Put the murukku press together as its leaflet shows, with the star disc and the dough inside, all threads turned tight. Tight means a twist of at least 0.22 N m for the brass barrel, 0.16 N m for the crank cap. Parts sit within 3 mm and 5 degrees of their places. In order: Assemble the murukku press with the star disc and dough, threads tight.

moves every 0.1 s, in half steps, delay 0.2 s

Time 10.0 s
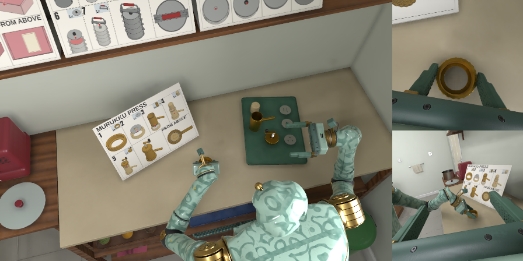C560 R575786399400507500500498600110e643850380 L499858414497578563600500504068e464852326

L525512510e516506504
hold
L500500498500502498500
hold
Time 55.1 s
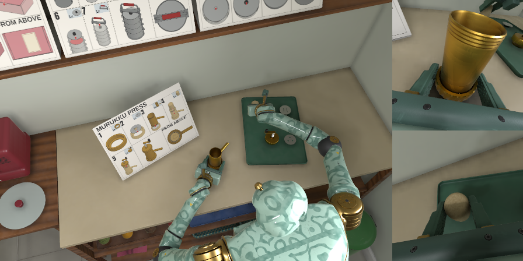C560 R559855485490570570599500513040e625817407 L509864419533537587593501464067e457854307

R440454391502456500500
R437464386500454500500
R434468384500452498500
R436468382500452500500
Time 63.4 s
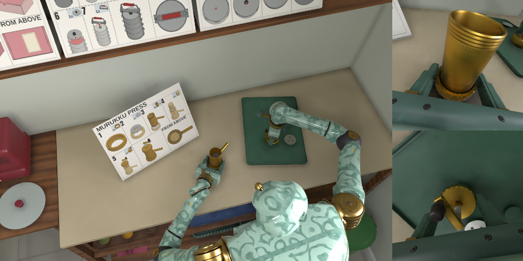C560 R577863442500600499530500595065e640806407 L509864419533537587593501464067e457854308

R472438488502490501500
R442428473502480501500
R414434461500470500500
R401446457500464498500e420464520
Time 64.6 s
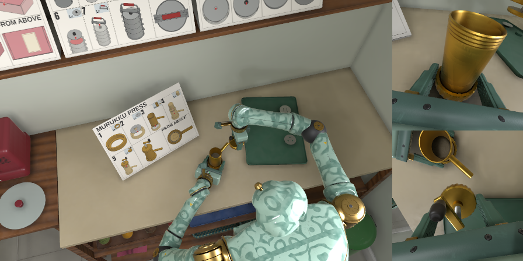C560 R527834421501600500469501595065e598790410 L509864419533537587593501464067e457855308

R463502484502488501500
hold
hold
hold
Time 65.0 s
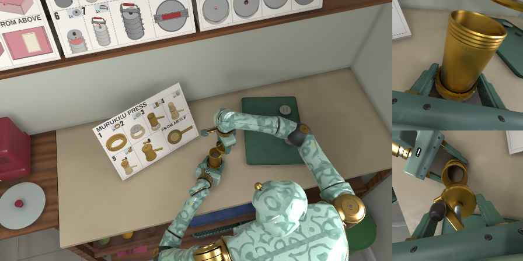C560 R518834417500600500458500591065e589790407 L509864419534537587593501464067e457855308

hold
R481502490
R463506484498500500500
R459508483
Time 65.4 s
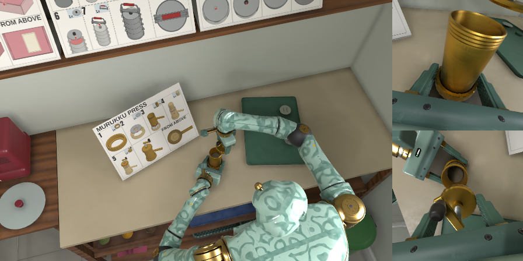C560 R517834418500600500459500591065e589790407 L509864419533537587593501464067e457855308

R470510487
R485514491
R495520495
R500522498
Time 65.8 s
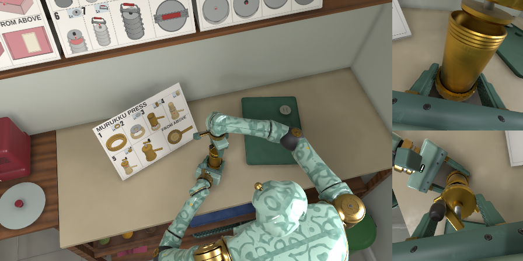C560 R510837414500600499459500591065e581792403 L509864419533537587593501464067e457855308

R502526500
R504518501
R504512499
hold
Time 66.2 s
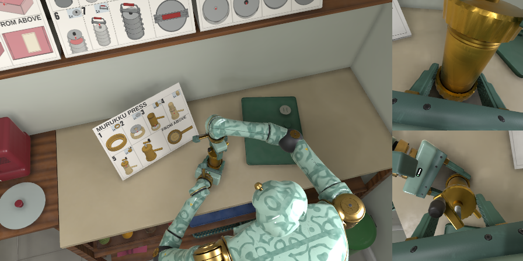C560 R509841414499600499459500591065e581795403 L509864419533537587593501464067e457855308

R502504500501500498500
hold
hold
R504502501500544500500
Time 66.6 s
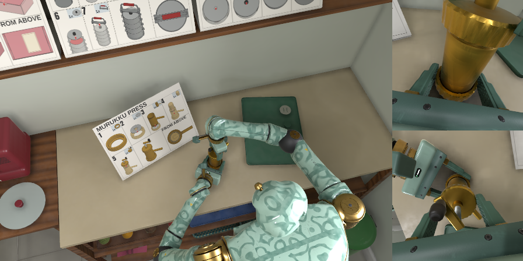C560 R509842414500600499458500591065e581796403 L509864419533537587593501464067e457855308

R504502501500588500500e507474504
R504502499500608498500
R502502500500608498500
R502502500500608498500
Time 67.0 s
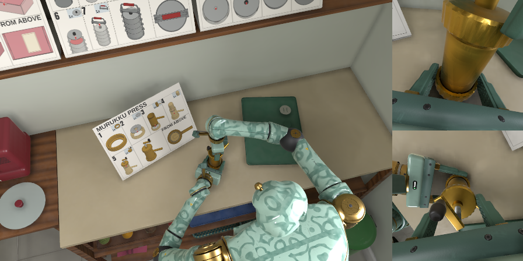C560 R509842414499600500497500600065e581793404 L509864419533537587593501464067e457854308

R504502499498610500500
R503502497498610500500
R501502498498610500500e497466497
R501502498498608500500
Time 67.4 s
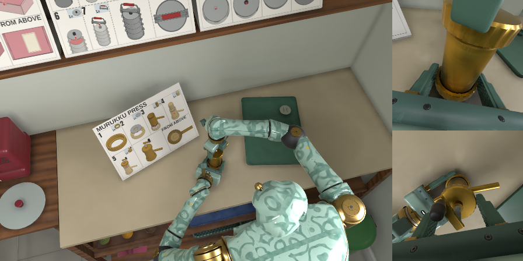C560 R510842414500600500576500565065e582786404 L509864419533537587593501464067e457854308

R501502498498608500500
R501502498498608500500
R500502498498608500500
R500502498499610502500e496470493
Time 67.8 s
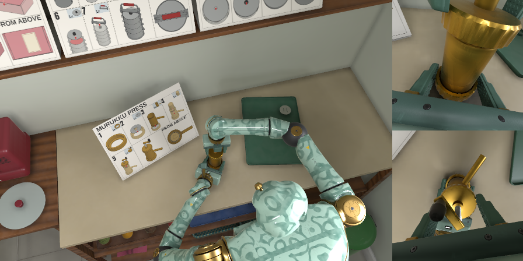C560 R510842414500600500600500493065e581780402 L509864419533537587593501464067e457854308

R500500498499610502500
R500500498499608502500
R498500499500606502500e493470487
R500500498500608502500e496480493
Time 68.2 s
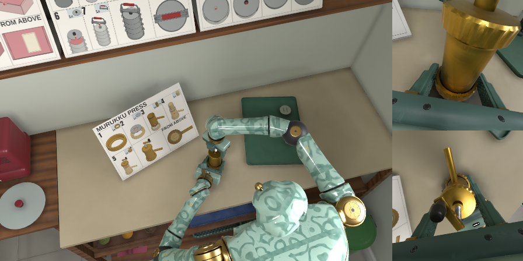C560 R510843414501600499564499423065e580774400 L509864419533537587593501464067e457855308

R500500498500608502500e500492498
R500500498500608500500e502500500
R500500498500608500500e498504500
R500500500498608500500e502504501
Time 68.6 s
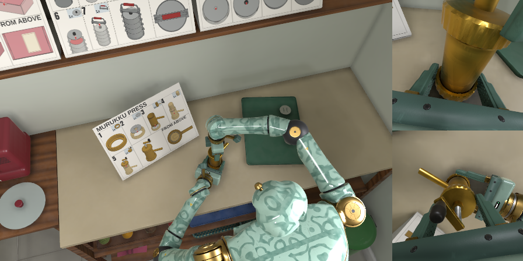C560 R510843414500600500501500400065e580771399 L509864419533537587593501464067e457855308

R500500500499608502500
R498500500499608502500e501494498
R498500500499608502500e499504502
R500500500499608502500e503508505
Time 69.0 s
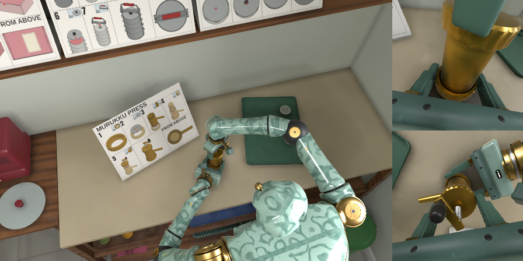C560 R510843414500600500430500429065e579771399 L509864419533537587593501464067e457854308

R500500500499608502500e503504503
R500500500499608502500e502500501
R500500500499608502500e503504503
R500500500499608502500
